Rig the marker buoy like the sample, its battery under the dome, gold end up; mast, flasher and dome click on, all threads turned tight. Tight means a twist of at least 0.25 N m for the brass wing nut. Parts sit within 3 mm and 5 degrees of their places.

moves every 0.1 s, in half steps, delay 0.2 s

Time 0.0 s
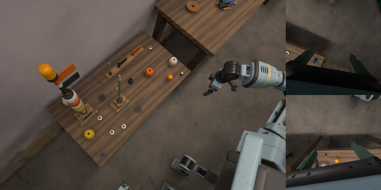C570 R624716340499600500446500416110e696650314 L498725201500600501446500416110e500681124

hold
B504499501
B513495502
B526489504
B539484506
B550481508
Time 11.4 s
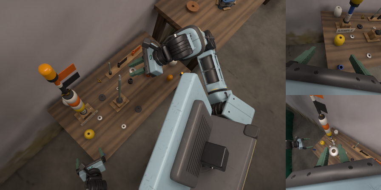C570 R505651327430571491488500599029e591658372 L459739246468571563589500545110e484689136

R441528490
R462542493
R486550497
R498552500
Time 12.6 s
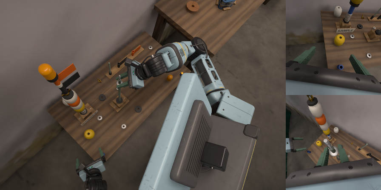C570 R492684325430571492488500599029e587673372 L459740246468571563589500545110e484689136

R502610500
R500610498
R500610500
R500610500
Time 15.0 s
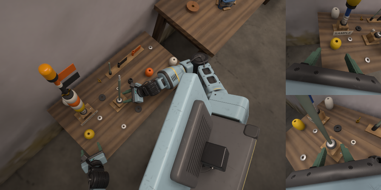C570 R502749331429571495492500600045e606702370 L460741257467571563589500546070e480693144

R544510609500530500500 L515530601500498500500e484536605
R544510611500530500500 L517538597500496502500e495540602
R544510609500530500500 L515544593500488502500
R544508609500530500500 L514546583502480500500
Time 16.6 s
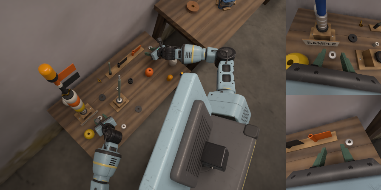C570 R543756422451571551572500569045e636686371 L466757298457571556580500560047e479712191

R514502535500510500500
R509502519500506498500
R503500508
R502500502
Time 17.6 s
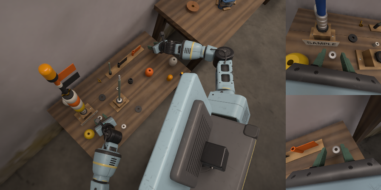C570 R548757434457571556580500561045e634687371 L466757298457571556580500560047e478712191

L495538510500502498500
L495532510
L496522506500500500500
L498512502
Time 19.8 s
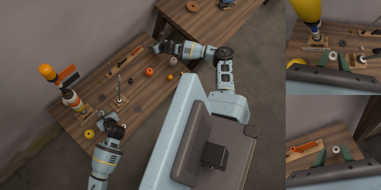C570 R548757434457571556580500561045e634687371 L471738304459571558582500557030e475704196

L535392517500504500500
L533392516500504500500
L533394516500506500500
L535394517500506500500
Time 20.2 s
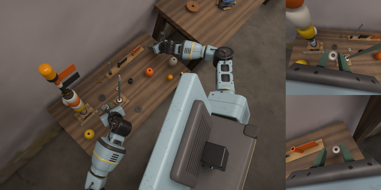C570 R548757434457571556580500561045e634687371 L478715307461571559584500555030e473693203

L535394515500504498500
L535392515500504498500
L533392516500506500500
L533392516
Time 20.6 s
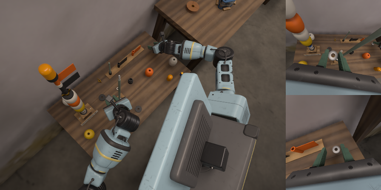C570 R548757434458571556580500561045e634687371 L486693310464571561586500551030e473680211

L533394514502504500500
L535394515502506500500
L531400514
L525420512500504500500
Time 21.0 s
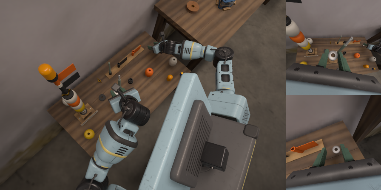C570 R548757434458571556580500561045e634687371 L493670313466571562588500548030e477666219

L517444509
L510466505
L506482502
hold
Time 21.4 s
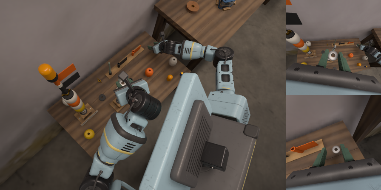C570 R548757434457571556580500561045e634687371 L499652315468571563589500546030e481654225

L500498500
hold
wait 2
L489506519
L479516539
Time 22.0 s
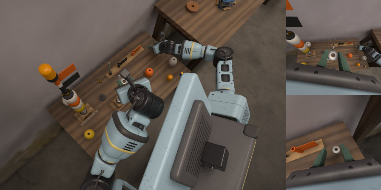C570 R548757434457571556580500561045e634687371 L500650316468571563589500546030e482652225

L476526548
L479534547
L486544529
L495554510
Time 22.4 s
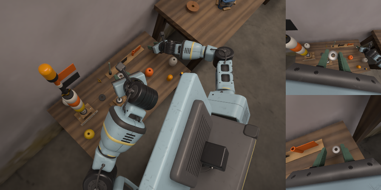C570 R548757434458571556580500561045e634687371 L496654324468571563589500546030e484654228

L500552500
L500548498
L500544500
L500546500
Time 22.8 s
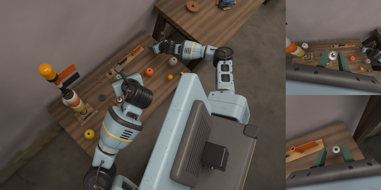C570 R548757434457571556580500561045e634687371 L495665326468570563589500546030e483660229

L500566500
L500588500
L500602500
L500604500
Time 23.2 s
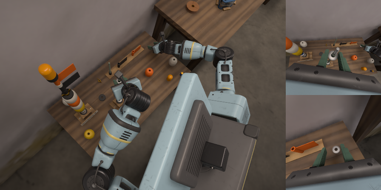C570 R548757434457571556580500561045e634687371 L495677326468571563589500546030e481667228

L500604500
L502606500500502500500
L500608498
L500606498
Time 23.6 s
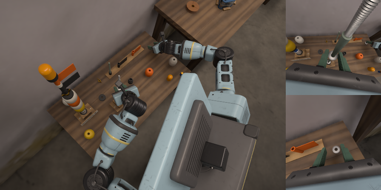C570 R548757434457571556580500561045e634687371 L494699326468571563589500546030e480680225

L502604500
L500606500
L500606498
L500602498
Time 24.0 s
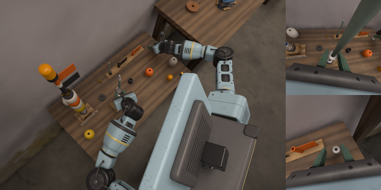C570 R548757434457571556580500561045e634687371 L495722327468571563589499545030e481693222

L500586498
L500566498
L500544498
L500530500498500502515
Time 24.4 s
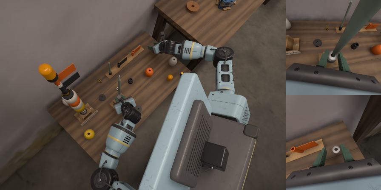C570 R548757434458571556580500561045e634687371 L494742327468570564589499545030e484704219

L500516500
hold
hold
hold
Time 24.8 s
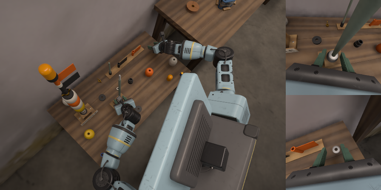C570 R548757434457571556580500561045e634687371 L494748327468571563589500545045e485707219

hold
hold
R500512504
R499526508
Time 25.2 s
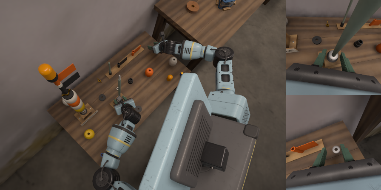C570 R548757434457571556580500561045e634687371 L494748327468571563589500545045e485707219

R497538512502502502500 L500500500
R495540514
R495534512
R497524508
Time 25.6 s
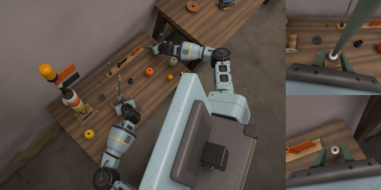C570 R548763436457570557580500560045e632689371 L494748327468571563589500545045e485707219

R498512504
R500504500
hold
hold
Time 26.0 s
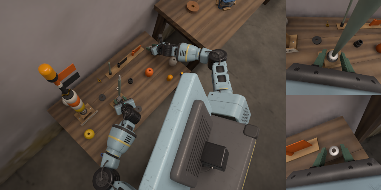C570 R547767437457570557580500560045e629693371 L494748327468571563589500545045e485707219

R500500500500500500478
hold
hold
hold
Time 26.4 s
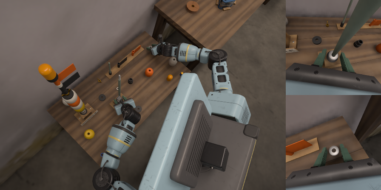C570 R547767437457570557580500560041e629693371 L494748327468571563589500545045e485707219

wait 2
R498474500498500500490 L509490481
R496446494498498498500 L519482457500498500503
R488426473500492498500 L525486432500496500500
R479426450500484500500 L528500414500492498500
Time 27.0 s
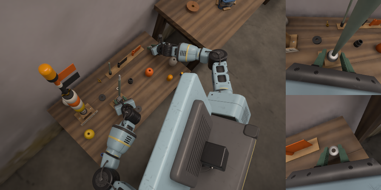C570 R547767437457570557580500560030e630692371 L495748326468571563589500545045e485707218

R472426436500480500500 L525518404500488498500
R469426428500480500500 L521530401500486500500
R469426424500480500500 L517534405500486500500
R469426424500478500500 L516532413500486500500
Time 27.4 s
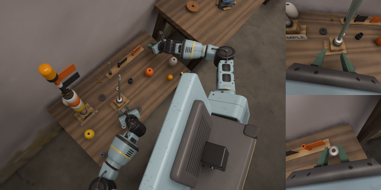C570 R543750428453571552574500567029e635684371 L500747308465571561587499550048e481710207

R469426424500478500500 L513526433500488500500
R469426424498478500500 L507518452498492500500
R469426424498478500500 L504510472498496500500
R469426424500478500500 L503508484500498500500
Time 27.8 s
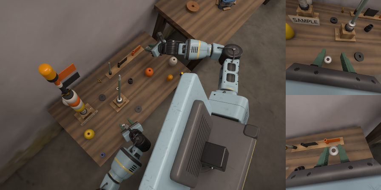C570 R536734411445571545563499578029e640678371 L504753290459570558581499558048e482717195

R469426424500480500500 L502504494500498500500
R469426424500480500500
R469426424500478500500
R469428424500478500500
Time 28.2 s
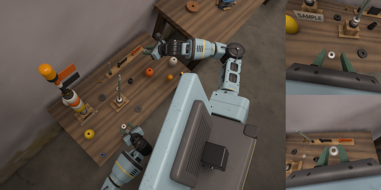C570 R530718395439571535550500587029e640676371 L504755286458571557580499560048e482718192

R469428424500478502500e469494510
R469426424500480502500e461496511
R471424424500480500500
R471426422498478500500
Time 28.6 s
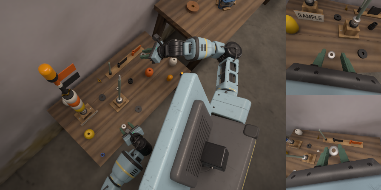C570 R523702378434571525535500594029e635676372 L504755286458571556580500560048e482718192

R469426424500478500500
R469428424500480500500
R469428424500480500500
R471426424500478500500
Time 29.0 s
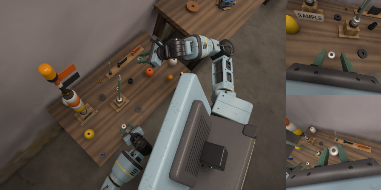C570 R517686362431571514520500598029e623675375 L504755286458571556580500560048e482718192

R471426422500478500500
R471426422500480500500
R471428424500480500500
R473432430500480500500
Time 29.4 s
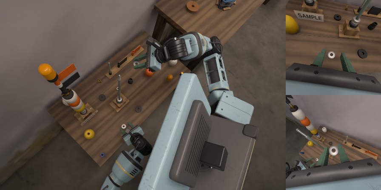C570 R511670345430571503504500600029e606672376 L504755286458571556580500560048e482718192

R480448444500484500500
R487464463500490500500
R493480479498494502500
R495488488e496490498
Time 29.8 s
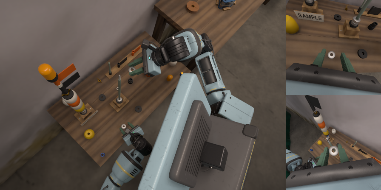C570 R505657330430571494491500600029e590665373 L504755286458571556580500560048e482718192

hold
R500498498
hold
hold
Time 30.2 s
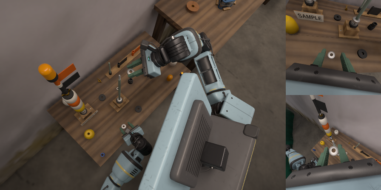C570 R504653327430571491488500599029e588663372 L504755286458571557580500560048e482718192

hold
R478500496
R454504495
R444514492
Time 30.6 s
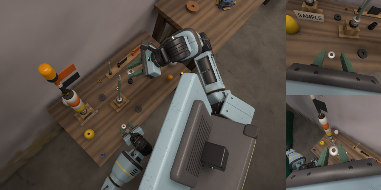C570 R504653327430571491488500599029e588663372 L504755286458571556580500560048e482718192

R450526492
R472538496
R492548499
R500548500
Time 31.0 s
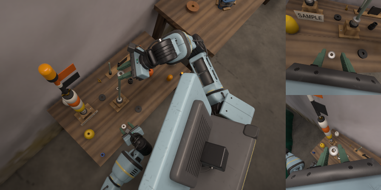C570 R493658325430571491488501599029e580664369 L504755286458571556580500560048e482718192

R500546500
R500544500
R500546500
R500564500
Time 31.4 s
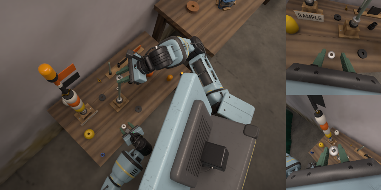C570 R493668325430571491488500599029e582669370 L504755286458571557580500560048e482718192

R500584500
R502598500500498500500
R502602500e532544504
R500602500
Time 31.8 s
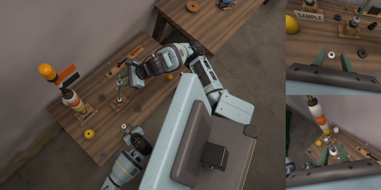C570 R493683325430571491488500599029e586677371 L504755286458571556580500560048e482718192

R500602500
R500604500
R500602500
R500602500
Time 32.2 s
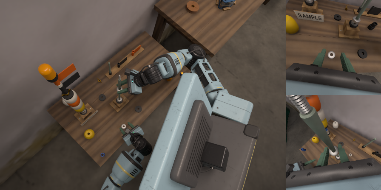C570 R493705326430571491487500599029e592687372 L504755286458571557580500560048e482718192

R500602500
R500602502
R500598500
R502582500
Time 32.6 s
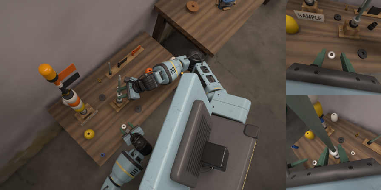C570 R493728326430571491487500599029e596697370 L504755286458571556580500560048e482718192

R502560500
R500542500
R500530500500500500515
R500516500
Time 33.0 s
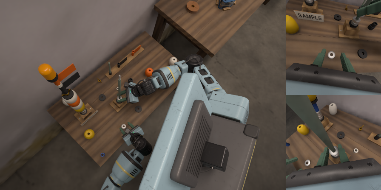C570 R493743326430571491487500599029e599704368 L504755286458571556580500560048e482718192

hold
hold
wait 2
L496514502
L494528506
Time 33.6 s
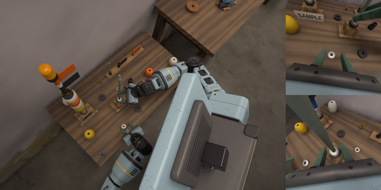C570 R493747326430571491487500599044e599706367 L504755286458571556580500560048e482718192

L491540507
L491544509500502502500
L493540508
L496528506
